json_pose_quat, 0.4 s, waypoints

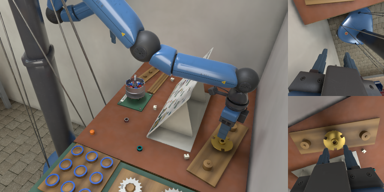R 566 -487 100, -3 3 -100, -73 -69 0, 42. L 251 180 175, 1 0 -100, -86 -50 -1, 49. Base. Camera 170 -992 704, 15 77 -62, 98 -18 1
{"right": {"position": [0.566, -0.487, 0.100], "rotation": [0.009, -0.918, 0.395, 0.020], "gripper": 0.042}, "left": {"position": [0.251, 0.180, 0.175], "rotation": [0.003, -0.867, 0.499, -0.007], "gripper": 0.049}, "base": [0.000, 0.000, 0.000]}

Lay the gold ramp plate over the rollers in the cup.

{"right": {"position": [0.571, -0.485, 0.049], "rotation": [0.006, -0.918, 0.395, 0.013]}}
